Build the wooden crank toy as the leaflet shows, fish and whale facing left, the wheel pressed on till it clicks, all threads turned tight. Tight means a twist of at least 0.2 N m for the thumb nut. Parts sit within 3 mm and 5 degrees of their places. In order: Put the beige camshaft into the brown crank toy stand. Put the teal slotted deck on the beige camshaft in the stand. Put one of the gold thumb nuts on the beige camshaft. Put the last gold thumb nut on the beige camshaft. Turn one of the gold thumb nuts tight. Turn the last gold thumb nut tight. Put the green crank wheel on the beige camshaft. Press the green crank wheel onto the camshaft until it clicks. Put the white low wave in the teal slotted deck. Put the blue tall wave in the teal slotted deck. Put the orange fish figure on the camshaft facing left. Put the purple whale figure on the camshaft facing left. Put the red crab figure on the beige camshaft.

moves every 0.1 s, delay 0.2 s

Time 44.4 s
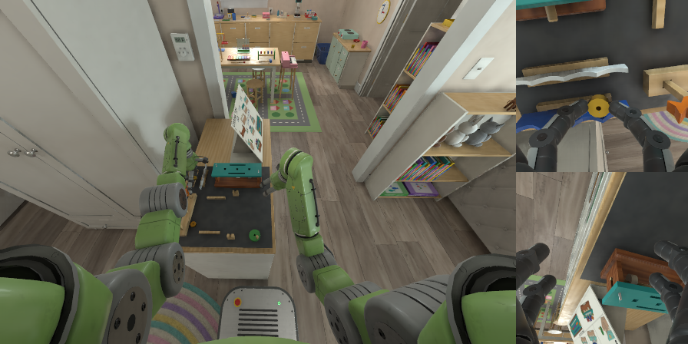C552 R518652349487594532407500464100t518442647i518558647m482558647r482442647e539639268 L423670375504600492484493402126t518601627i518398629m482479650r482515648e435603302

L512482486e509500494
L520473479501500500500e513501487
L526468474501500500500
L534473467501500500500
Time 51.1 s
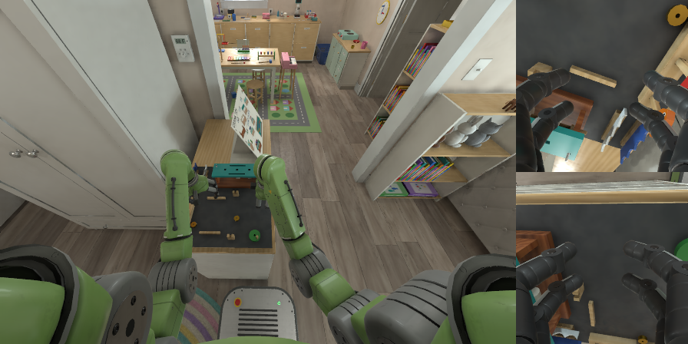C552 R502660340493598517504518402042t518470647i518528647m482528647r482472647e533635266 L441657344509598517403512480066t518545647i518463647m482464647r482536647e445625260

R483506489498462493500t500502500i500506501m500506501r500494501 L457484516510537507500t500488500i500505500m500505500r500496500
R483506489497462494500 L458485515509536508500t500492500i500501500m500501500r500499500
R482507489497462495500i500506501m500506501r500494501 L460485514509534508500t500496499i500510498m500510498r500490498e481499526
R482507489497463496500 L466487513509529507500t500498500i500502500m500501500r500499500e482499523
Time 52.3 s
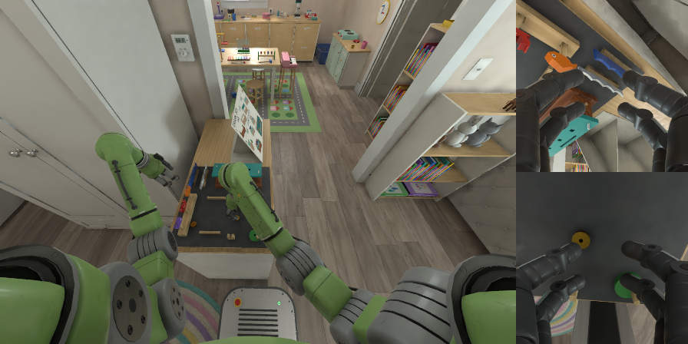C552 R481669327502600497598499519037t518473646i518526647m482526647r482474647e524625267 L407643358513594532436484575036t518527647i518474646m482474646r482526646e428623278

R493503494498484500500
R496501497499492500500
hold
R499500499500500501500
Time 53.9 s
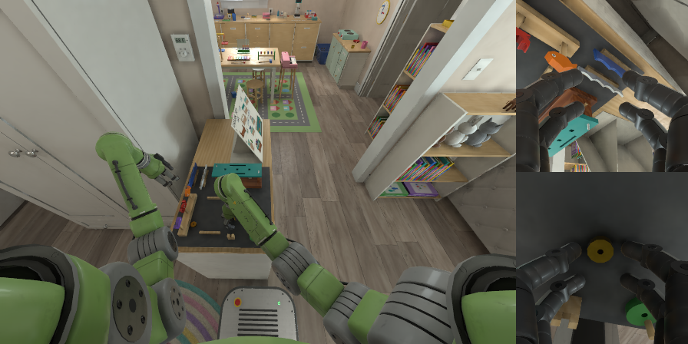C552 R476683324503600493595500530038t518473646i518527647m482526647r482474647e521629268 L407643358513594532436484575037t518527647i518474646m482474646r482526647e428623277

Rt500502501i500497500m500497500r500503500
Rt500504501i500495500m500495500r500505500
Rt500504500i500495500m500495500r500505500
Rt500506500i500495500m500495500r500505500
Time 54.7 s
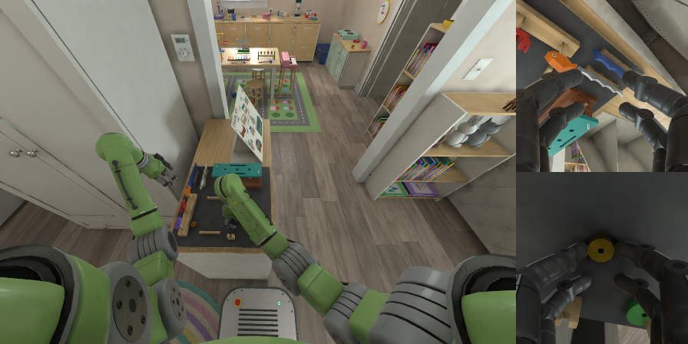C552 R476683324502600493595500531023t518481647i518519647m482519647r482481647e522629267 L407643358513594532436484575037t518527647i518474646m482474646r482526647e428623277

Rm500495500r500505500
Rm500495500r500505500
Rm500495500r500505500
Rm500495500r500505500
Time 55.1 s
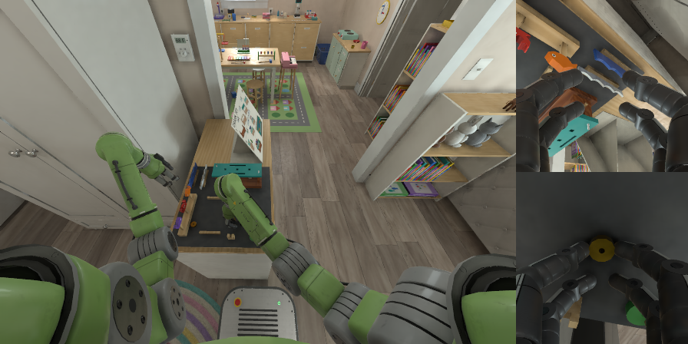C552 R476683324502600493595500531022t518482647i518519647m482513647r482487647e522629267 L407643358513594532436484575037t518527647i518474646m482474646r482526647e428623277

Rm500495500r500505500
Rm500494500r500506500
Rt500506498i500493498m500495498r500505498
Rt500513495i500483493m500486492r500514492
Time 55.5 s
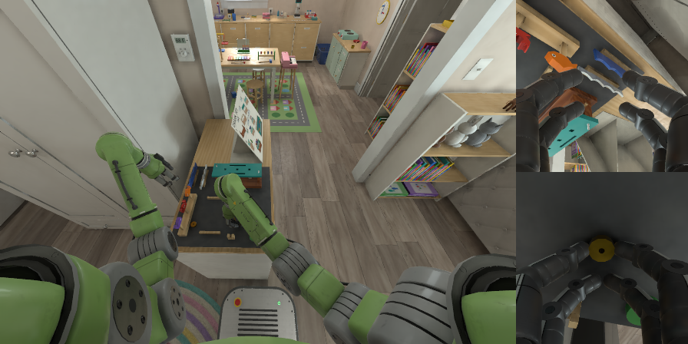C552 R476683324502600493595500531022t518482647i518519647m482508647r482492647e522629267 L407643358513594532436484575037t518527647i518474646m482474646r482526647e428623277

Rt500519492i500474488m500478486r500522486
Rt500519492i500473487m500477486r500523486
Ri500473488
hold
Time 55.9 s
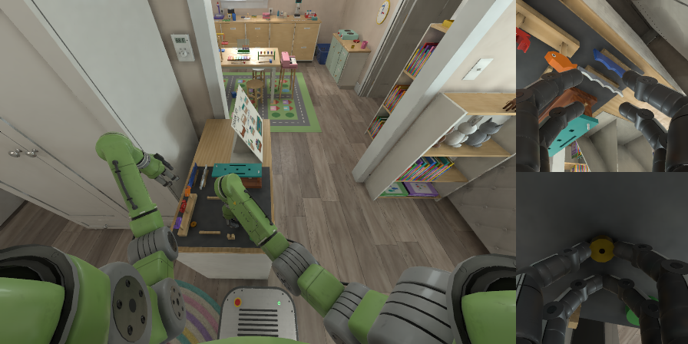C552 R476683324502600493595500531018t518484646i518517646m482505645r482495645e522629267 L407643358513594532436484575037t518527647i518474646m482474646r482526647e428623277

R500499500
R501491503500499500500
R504482509500497500500
R511477521500494500500
R517476533500491500500
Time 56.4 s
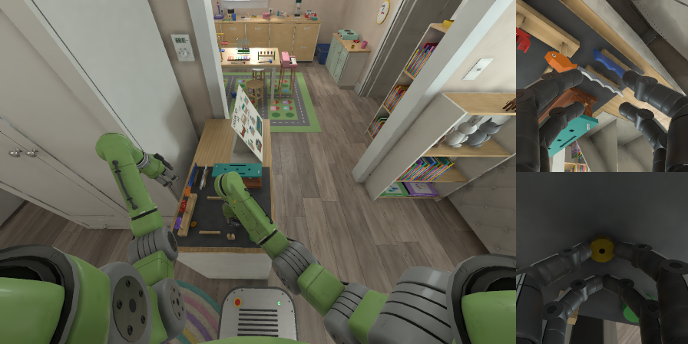C552 R476680325502600493595500532017t518484647i518517646m482505645r482495645e522629268 L407643358513594532436484575037t518527647i518474646m482474646r482526647e428623277

R520474540501489500500
R522473543501488500500
R523471544500488499500
R524471543500488499500e503464537 Le501500506
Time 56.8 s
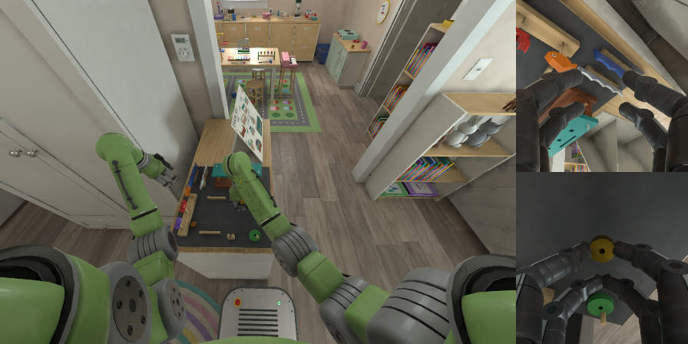C552 R484669341503600494589500545017t518484647i518517646m482505645r482495645e521621276 L407643358513594532436484575037t518527647i518474646m482474646r482526647e428623277

R523471543501488500500
R522472542501488500500
R521474539501489500500
R519477534501490500500
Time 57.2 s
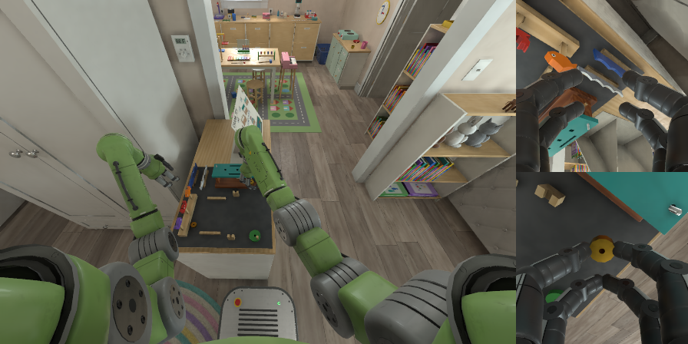C552 R495658360504600494580500560017t518484647i518517646m482505645r482495645e522608290 L407644358513594532436484575037t518527647i518474646m482474646r482526647e428624277

R513489522501493500500
R507500511501496500500
R502503503
R500501499
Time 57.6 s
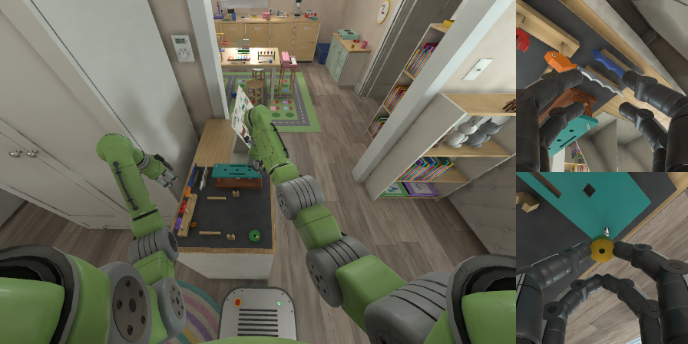C552 R502651373505600494571501570017t518484647i518517646m482505645r482495645e523596301 L407644358513594532436484575037t518527647i518474646m482474646r482526647e428624277

hold
hold
L502501494499502500500
L507501487497504502500
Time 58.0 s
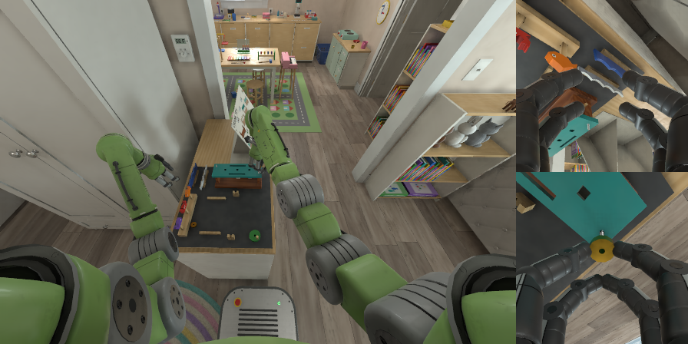C552 R502651374505600495571500571017t518484647i518517646m482505645r482495645e523596303 L406644358513594532436484575037t518527647i518474646m482474646r482526647e428624277

L514500478496507503500
L521500470494510504500
L527500461492514505500
L531500455490516505500
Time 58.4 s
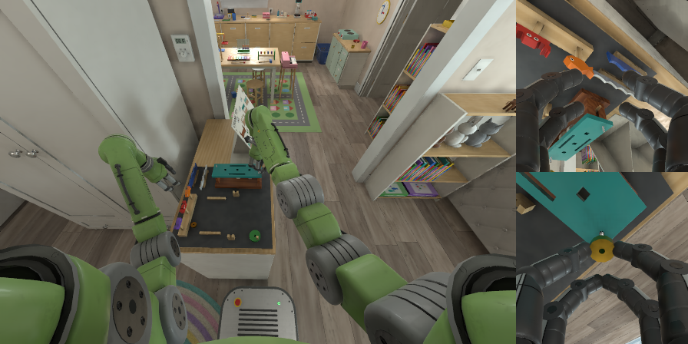C552 R502651374505600495571500570017t518484647i518517646m482505645r482495645e523596302 L411644351512596527442485580037t518527647i518474646m482474646r482526647e430624274

L533502452489517505500
L533507452489517504500
L526523461491514502500
L518541472493510501500e510513483
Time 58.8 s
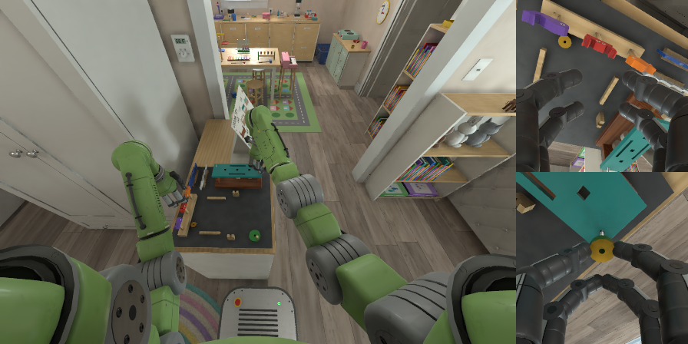C552 R502651374505600495571500570017t518484647i518517646m482505645r482495645e523596303 L425644333508599511464492593037t518527647i518474646m482474646r482526647e440617260

Re503494506 L509551485495506500500e505520491
L502550495
L499539498e501517500
L499528498
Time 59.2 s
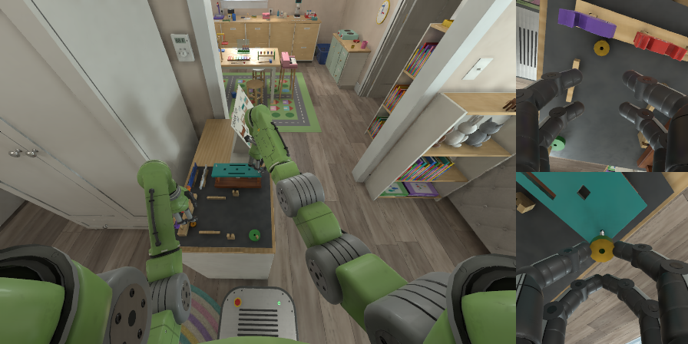C552 R502650375505600495571500570017t518484647i518517646m482505645r482495645e523594303 L432660323507600501476500597037t518527647i518474646m482474646r482526647e445620249

L499515498
hold
L499501498
hold
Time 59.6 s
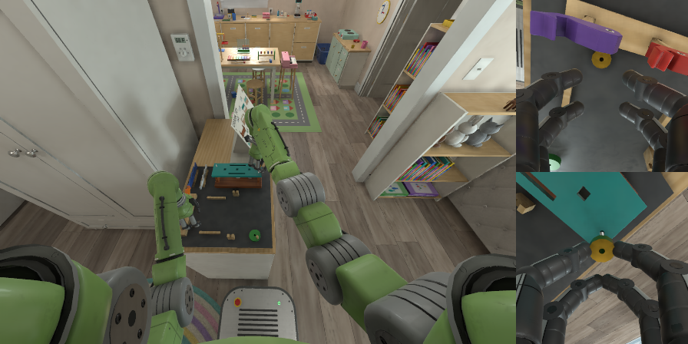C552 R502650374505600495571500570017t518484647i518517646m482505645r482495645e523594302 L432670323507600501476500597037t518527647i518474646m482474646r482526647e445626247

hold
hold
L499509498500501500500
L499517497500502500500
L498522497500503500500
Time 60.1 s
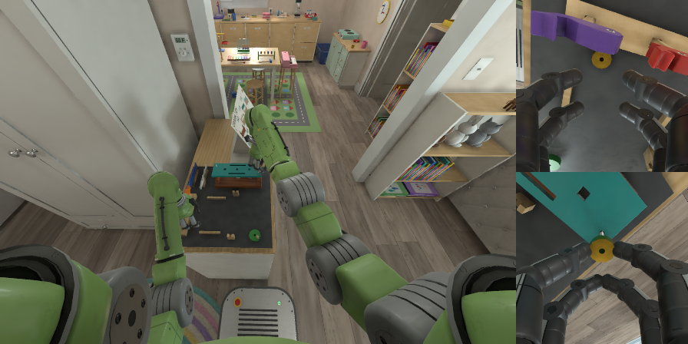C552 R502650374505600495571500570017t518484647i518517646m482505645r482495645e523594303 L432670323507600502476500597037t518527647i518474646m482474646r482526647e445626247

L498523498501503500500
L498520499
L499516498
L499509498
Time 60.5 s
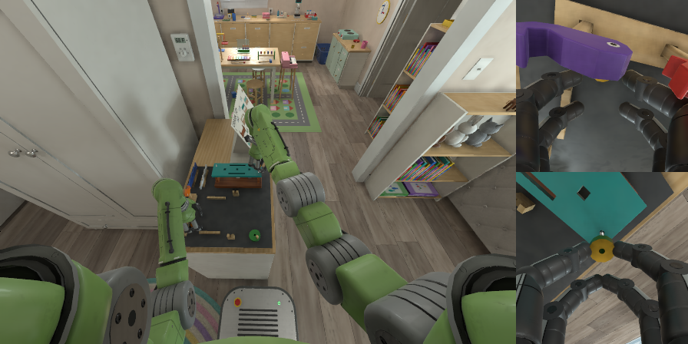C552 R502650374505600495571500570017t518484647i518517646m482505645r482495645e523594303 L432679322507600501480500598037t518527647i518474646m482474646r482526647e446630246

hold
hold
Lt500497500i500502500m500502500r500497500
Lt500495500i500505500m500505500r500495500
Lt500495500r500495500
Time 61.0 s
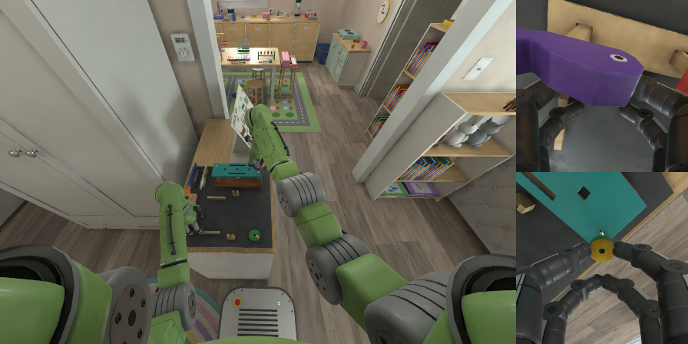C552 R502650374505600495571500570017t518484647i518517646m482505645r482495645e523594303 L432682322507600502480500598037t518526647i518474646m482474646r482526647e446631246

L499501499500501500500t500495500i500505500m500505500r500495500
Lt500495500i500505500m500505500r500495500
L499501499500500500500t500495500i500505500m500505500r500495500
Lt500495500i500505500m500505500r500495500
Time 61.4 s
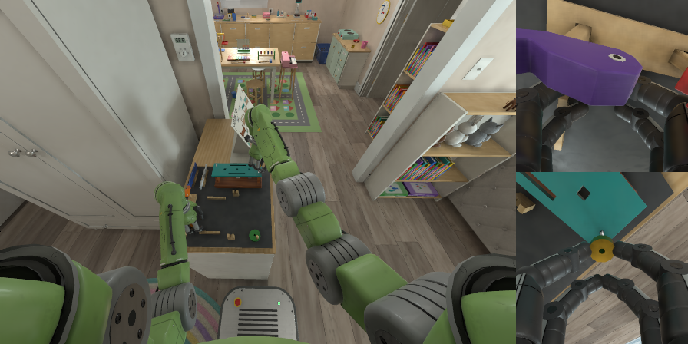C552 R502650374505600495571500570017t518484647i518517646m482505645r482495645e523594303 L432682322507600501481500598025t518520647i518479646m482479646r482521647e446631246

Lt500500499i500499500m500505500r500495500
Lt500501499m500505500r500495500
Li500500499m500505500r500495500
Lm500505500r500495500
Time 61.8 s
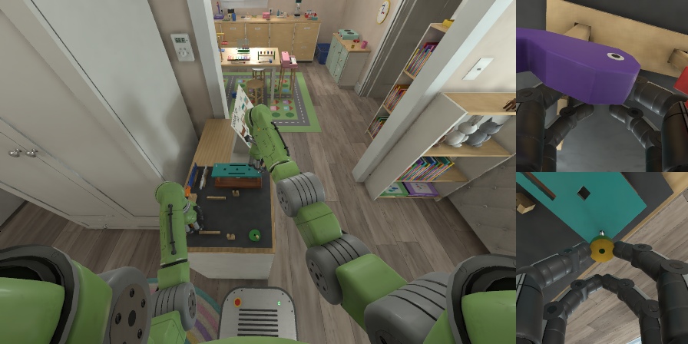C552 R502650374505600495571500570017t518484647i518517646m482505645r482495645e523594303 L432682322507600501481500598023t518519647i518480647m482485646r482515647e446631246

Lm500505500r500495500
Lm500505500r500495500
Lm500505500r500495500
Lm500501499r500499499
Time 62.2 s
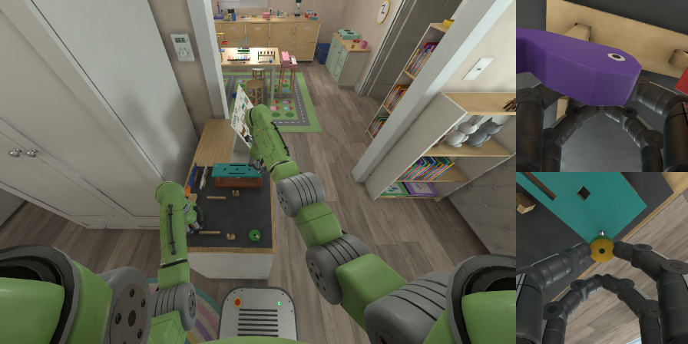C552 R502650374505600495571500570017t518484647i518517646m482505645r482495645e523594303 L432683322507600501481500598024t518519646i518480646m482491647r482509647e446631246

Lt500493498i500510497m500509495r500490495
Lt500486495i500520493m500518490r500481490
Lt500482493i500526489m500524487r500476486
Li500524489m500523487
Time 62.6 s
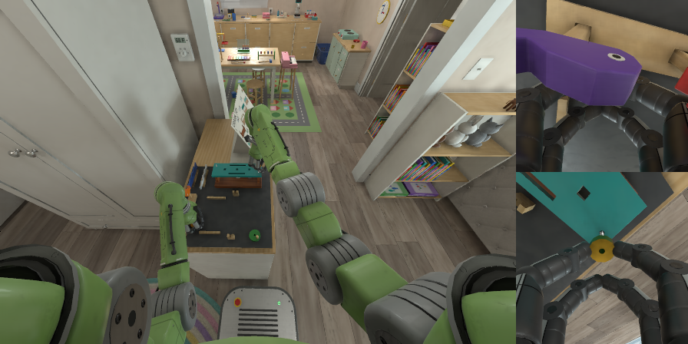C552 R502650374505600495571500570017t518484647i518517646m482505645r482495645e523594303 L432682322507600501481500598020t518518646i518482646m482494645r482506646e446631246

L499498499t500483492i500524489m500523487r500477486
L500489501m500523487
L501478505
L503467513t500483493
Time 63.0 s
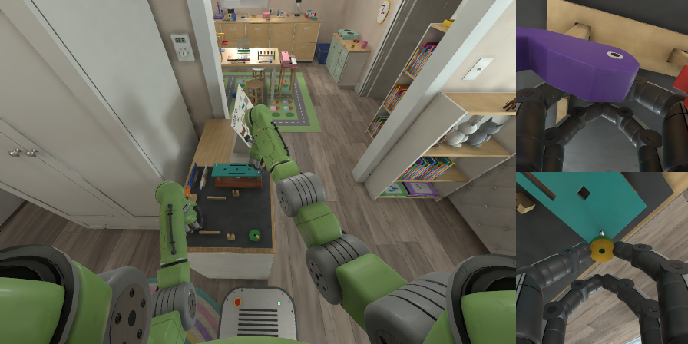C552 R502650374505600495571500570017t518484647i518517646m482505645r482495645e523594303 L432681322507600501481500598018t519517646i518483646m482495645r482505645e446631246

L505459522
L506454527500499500500
L507453527499496500500
L506463523498484500500
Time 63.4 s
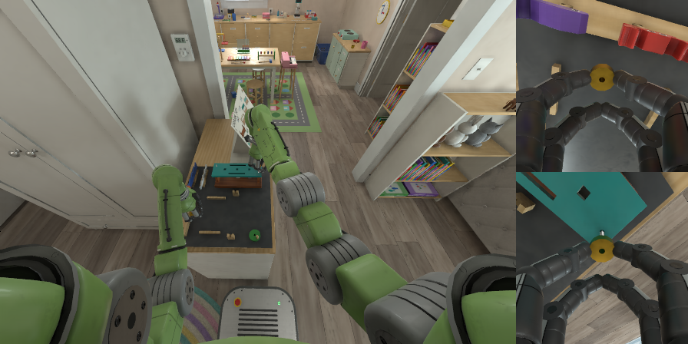C552 R502650375505600495571500570017t518484647i518517646m482505645r482495645e523594303 L434666330507600502480500598018t519517646i518483646m482495645r482505645e445625252

L504475518498470499500
L503485513498463499500
L502490510497461500500e500488519
L502494509497461500500e501494520
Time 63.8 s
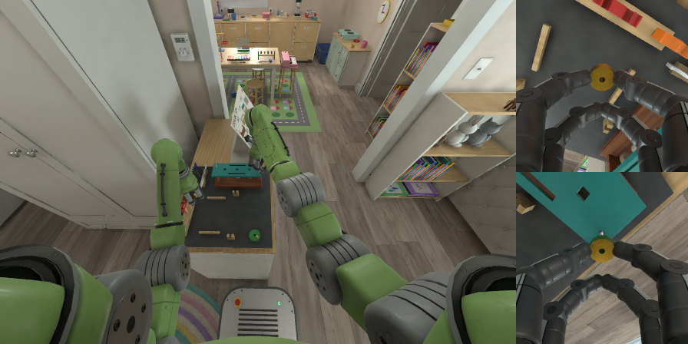C552 R502650374505600495571500570017t518484647i518517646m482505645r482495645e523594302 L436651340507600501451502587018t519517646i518483646m482495645r482505645e443612263

L502497508498464500500e501495517
L500498504499478500500e501497513
L499500499500492500500
hold
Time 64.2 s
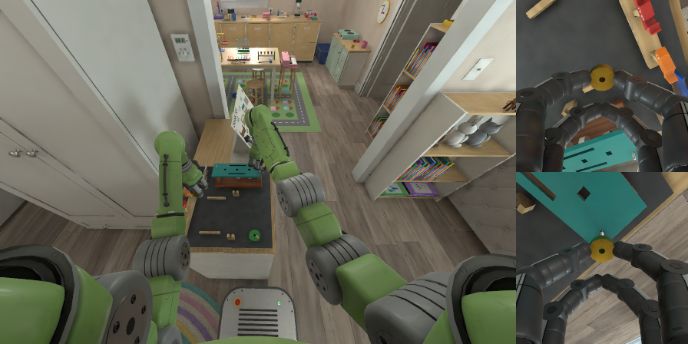C552 R502651374505600495571500570017t518484647i518517646m482505645r482495645e523594302 L438649344506600500414505550017t519517646i518483646m482495645r482505645e443609268

hold
L500499502499484500500
L501498505497467500500e501494516
L501498507497462500500e501495518
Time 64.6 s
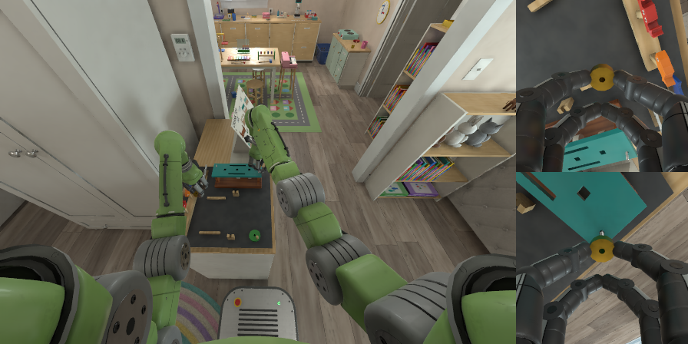C552 R502651374505600495571500570017t518484647i518517646m482505645r482495645e523594302 L438649344506600500411505545018t519517646i518483646m482495645r482505645e443609268

L501499506497462500500e501497516
L501499506498461500500
L501500505498461500500
L501499504498461501500e502494514
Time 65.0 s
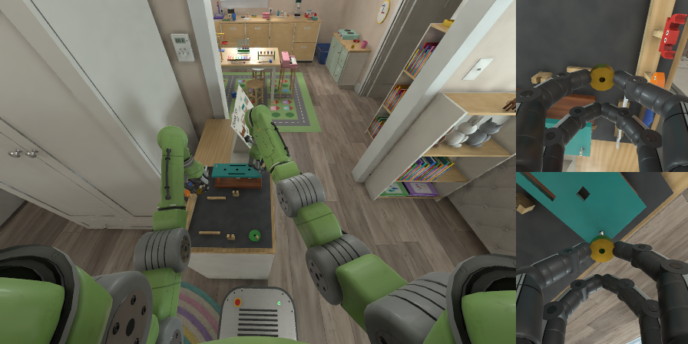C552 R502651374505600495571500570017t518484647i518517646m482505645r482495645e523594302 L439648348506600499401506489017t519517646i518483646m482495645r482505645e443606272

L501499504497461501500e502496516
L501501505497461500500e502497517
L500500506498461500500e502497516
L500501505498461501500
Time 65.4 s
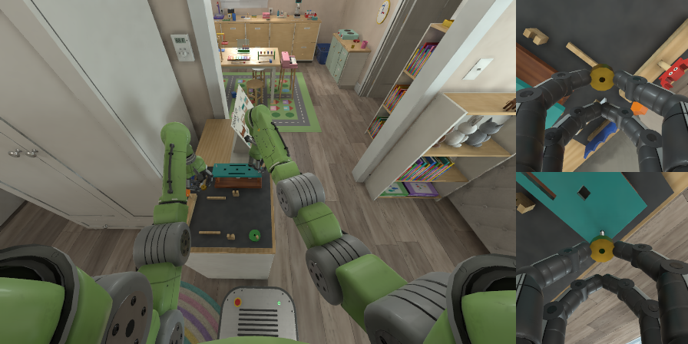C552 R502651374505600495571500570017t518484647i518517646m482505645r482495645e523594302 L440648351505600498423503436017t519517646i518483646m482495645r482505645e443604275

L501500504498462501500
L501500504498462501500e503493514
L501500504498461501500e502496515
L501500505498461501500e503495516
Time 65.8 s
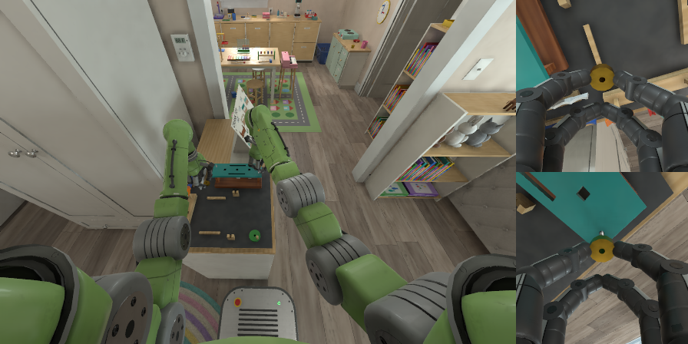C552 R502651374505600495571500570017t518484647i518517646m482505645r482495645e523594302 L441648354505600497471499404017t519517646i518483646m482495645r482505645e443601277

L501501505498461501500e503496517
L501501505498461502500e503496516
Re502502508 L501500505498462502500e503494516
R500499497 L501500505498462501500e503496517
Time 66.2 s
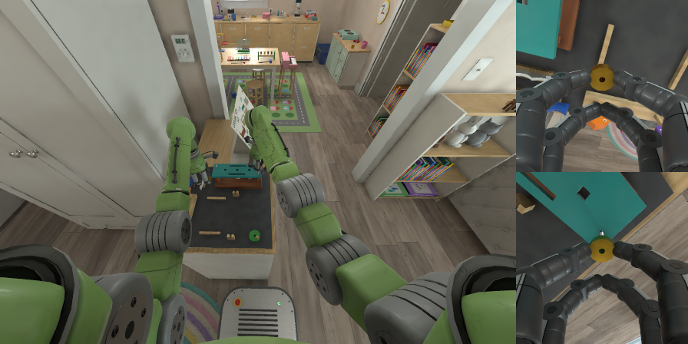C552 R502652374505600495571500570017t518484647i518517646m482505645r482495645e523594302 L441649357505600496530495405017t519517646i518483646m482495645r482505645e444600280

L501500505498461501500e503497518
L501500506499461502500e503495517
L501500507499461502500e503496518
L502501507498461502500e503498519
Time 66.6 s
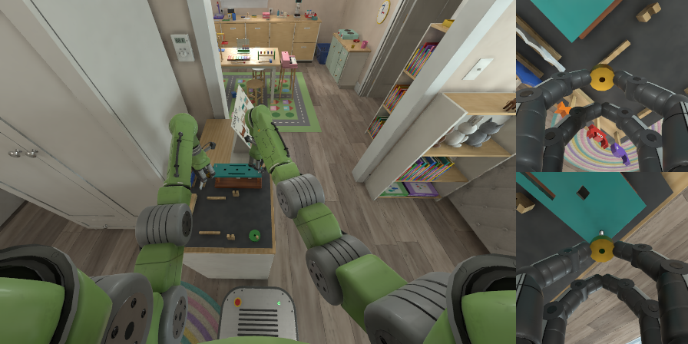C552 R502651374505600495571500570017t518484647i518517646m482505645r482495645e523595302 L442648360505600495577493437017t519517646i518483646m482495645r482505645e444598284

L502500508498461502500e504496520
L503500510499461502500e504495520
L503500511499461502500e504495522
Re503497507 L503500514498462502500e504496526
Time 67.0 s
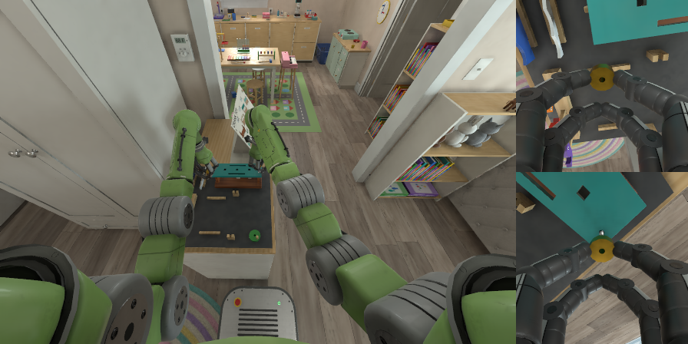C552 R502651374505600495571500570017t518484647i518517646m482505645r482495645e523595302 L444648364504600495599495490017t519517646i518483646m482495645r482505645e444596288

L505500518499464502500e505491529
L508500527499475502500
L509501534500487501500
L508505527501495501500
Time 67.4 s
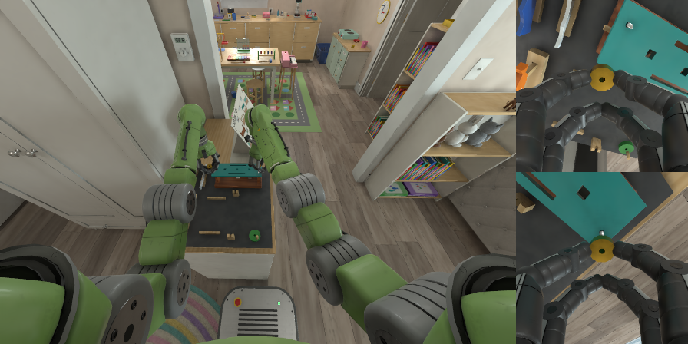C552 R502650374505600495571500570017t518484647i518517646m482505645r482495645e523595302 L446648372504600494590499543017t519517646i518483646m482495645r482505645e445593295

L504509514
L501507504
hold
hold
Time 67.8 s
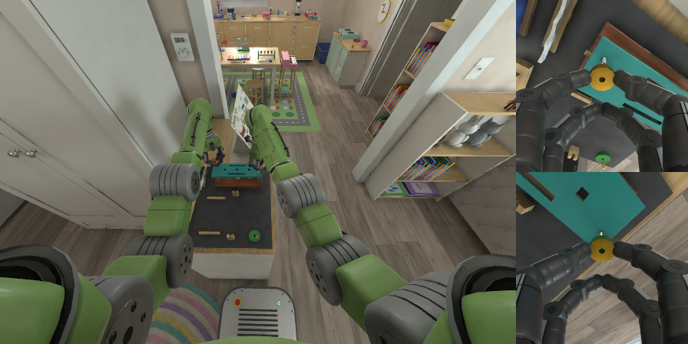C552 R502651374505600495571500570017t518484647i518517646m482505645r482495645e523595301 L449650383503600493587501550017t519517646i518483646m482495645r482505645e446588307

hold
R500504497 L500505496
R500508497 L500509496500500499500
R500510497 L500511496
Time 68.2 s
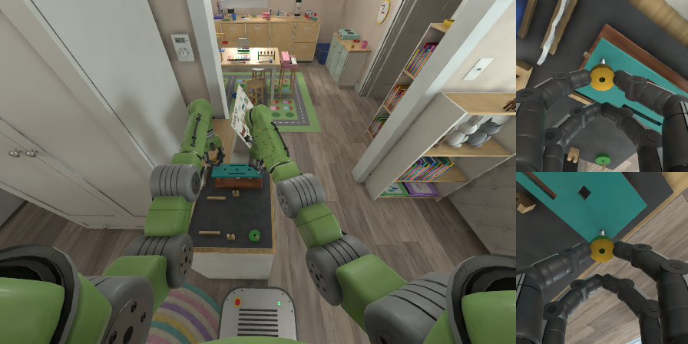C552 R502651374505600495571500570017t518484647i518517646m482505645r482495645e523595302 L449651384503600494587500550017t519517646i518483646m482495645r482505645e446589307

R500509497 L499509497
R500508496 L499508496
R500506497 L499506496
R499504497 L499505496
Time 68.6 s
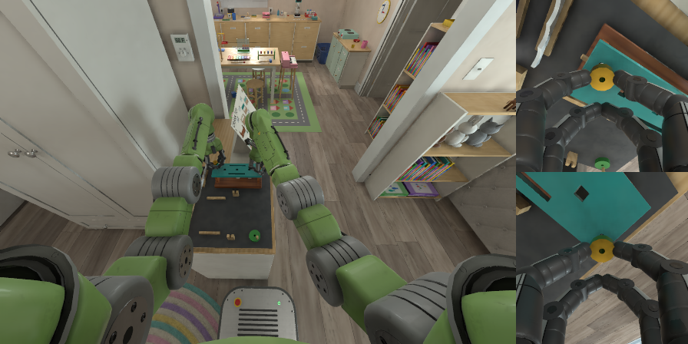C552 R502655374505600495571500570017t518484647i518517646m482505645r482495645e523597301 L449655383504600494587500550017t519517646i518483646m482495645r482505645e446591307

R499503497 L499504497
R500505497 L499505497
R500505498 L499505497
R500505498 L499505496
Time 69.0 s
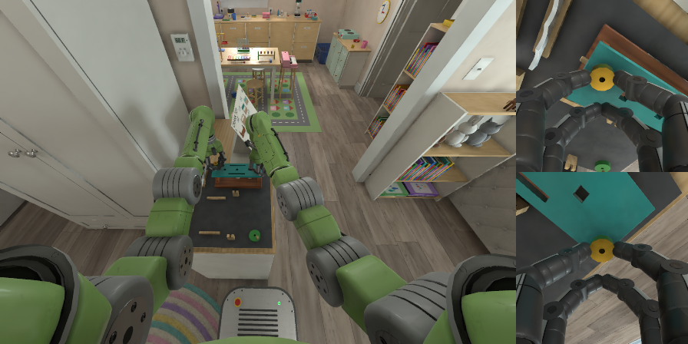C552 R502657374505600495571500570017t518484647i518517646m482505645r482495645e523598301 L449657383504600494587500550017t519517646i518483646m482495645r482505645e446592307

R499504497500502499500 L498504496500502500500
R498502496500512499500 L497503495500513500500
R496500495500525500500 L496501495501526500500
R494500494500540500500 L494500495501540500500
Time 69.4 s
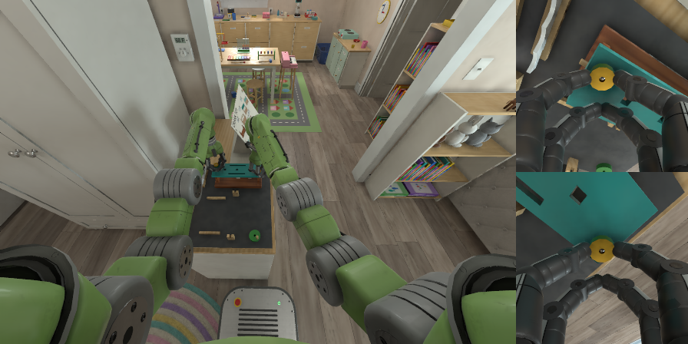C552 R502659374505600495573500568017t518484647i518517646m482505645r482495645e523599302 L449659383504600493589500546017t519516646i518483646m482495645r482505645e446593307

R493500495500550500500 L492500496500550500500
R492500496501554500500 L491500497500555500500
R492500498501555500500 L492500499500556500500i501524490
R492500500500556500500 L492500501500556500500
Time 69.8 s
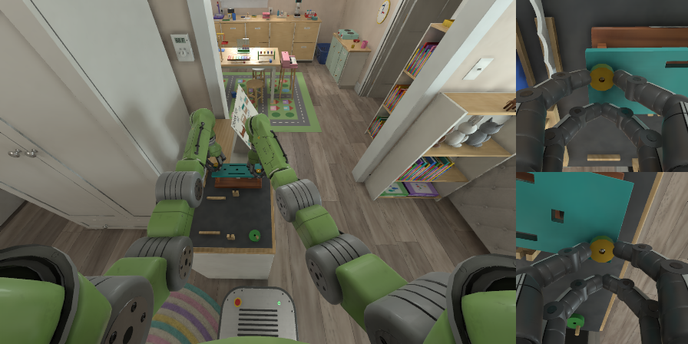C552 R500659373501600493599500512017t518484647i518517646m482505645r482495645e523601302 L446659383499600493599500485017t519516646i518483646m482495645r482505645e446596307

R493500501500556500500 L493500502500556500500
R494500502500555500500 L495500503500557500500i501524489
R495500503500555500500 L496500504500557500500i501524489
R497500504500556500500 L498500504500556500500i501524489
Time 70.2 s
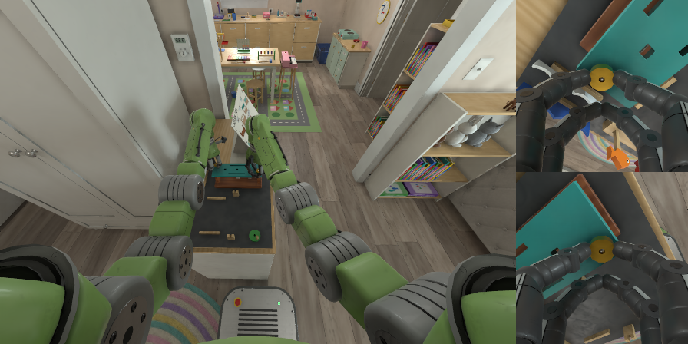C552 R496659374495600495576500435017t518484647i518517646m482505645r482495645e523605302 L443659385494600496555500416017t519516646i518483646m482495645r482505645e446599307

R498500505500556499500 L499500504500556499500i501524489
R500500505500555499500 L501500504500556499500i501524489
R501500505500555500500 L503500504501556500500i501525489
R503500504500555500500 L505500503501556500500i501525489
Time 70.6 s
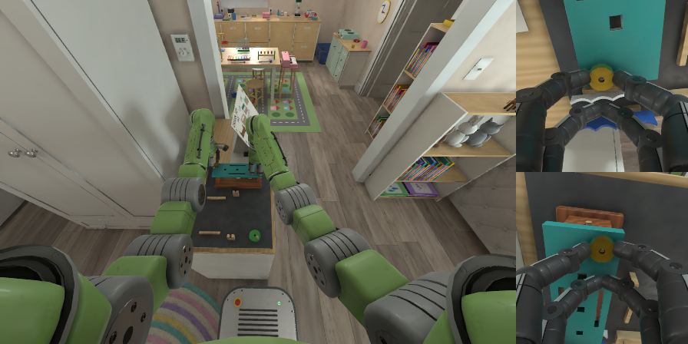C552 R495659377493600500502500400017t518484647i518517646m482505645r482495645e523607303 L443659388494600501473500404017t519516646i518482646m482495645r482505645e447603307

R505500503500556500500 L506500502500557500500i501524489
R506500502501556500500t500519491i500474488e503496506 L507500500500557500500i501524489e503508510
R507500501500555499500 L507500499500556499500i501524489
R507500499500555499500 L507500497500556499500i502524489
